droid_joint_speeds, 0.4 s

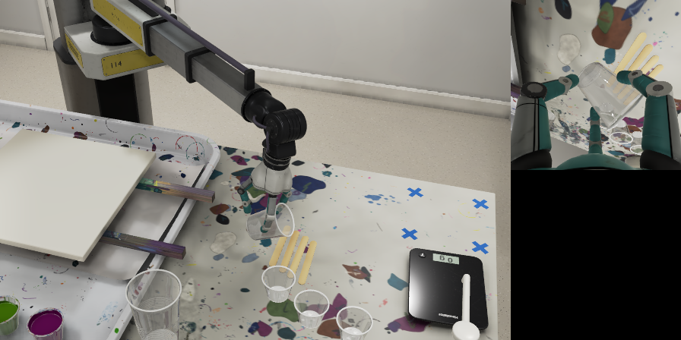R joints -7 176 209 -10 -94 -31, 858 55 113, -5 -18 -98, 78 60 -15, 67, tips 0 -37 146, 39 20 146, -39 21 146. Torso joints 655. Camera 1823 -508 1105, -69 39 -61, 49 87 1

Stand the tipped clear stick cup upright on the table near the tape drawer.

[-0.18, -0.089, -0.091, 0.32, 0.50, 0.29, 0.63, 0.000, 0.000, 0.000, 0.000, 0.000, 0.000, 0.000, 0.000, 0.000, 0.000]
